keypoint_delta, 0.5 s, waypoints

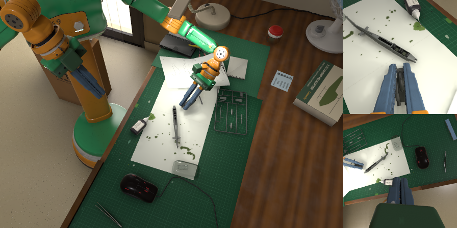R -161 541 393, 44 89 -12, -61 20 -77, 1. L 68 866 575, -53 72 -45, -66 -1 75, 12. Camera 898, 2 85 53, 100 -2 0

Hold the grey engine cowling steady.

R498499500502499504497501497 L453458481482479496479489507
